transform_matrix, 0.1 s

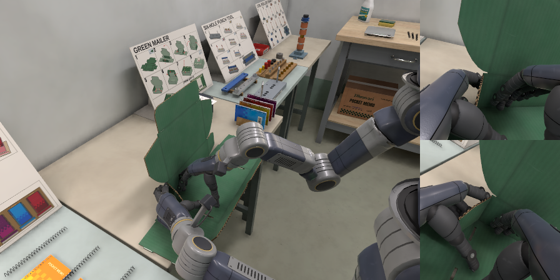R 515 74 825, 2 19 -98, 100 4 3, 96, tips 15 -12 123, 21 105 124, 6 99 127, -12 105 122, -28 104 102. L 547 96 825, 23 -84 -50, -96 -12 -24, 96, tips 18 12 123, 22 -103 124, 6 -106 125, -10 -40 66, -21 -39 60. Base. Camera 211 514 1402, 42 -69 -59, -86 -52 0
right matrix: -0.049 0.998 0.025 0.515 0.981 0.044 0.189 0.074 0.188 0.034 -0.982 0.825; gripper: 0.096; thumb: 0.015 -0.012 0.123; index: 0.021 0.105 0.124; middle: 0.006 0.099 0.127; ring: -0.012 0.105 0.122; little: -0.028 0.104 0.102
left matrix: -0.141 -0.964 0.225 0.547 -0.534 -0.117 -0.837 0.096 0.833 -0.238 -0.499 0.825; gripper: 0.096; thumb: 0.018 0.012 0.123; index: 0.022 -0.103 0.124; middle: 0.006 -0.106 0.125; ring: -0.010 -0.040 0.066; little: -0.021 -0.039 0.060
base: 0.000 0.000 0.000

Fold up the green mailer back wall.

right matrix: -0.043 0.999 0.019 0.521 0.981 0.039 0.189 0.042 0.188 0.027 -0.982 0.823; index: 0.021 0.107 0.124; middle: 0.005 0.116 0.123; ring: -0.012 0.109 0.120
left matrix: -0.167 -0.959 0.231 0.544 -0.546 -0.105 -0.831 0.095 0.821 -0.265 -0.506 0.823; thumb: 0.007 0.015 0.120; index: 0.026 -0.094 0.127; middle: 0.006 -0.105 0.125; little: -0.021 -0.040 0.060
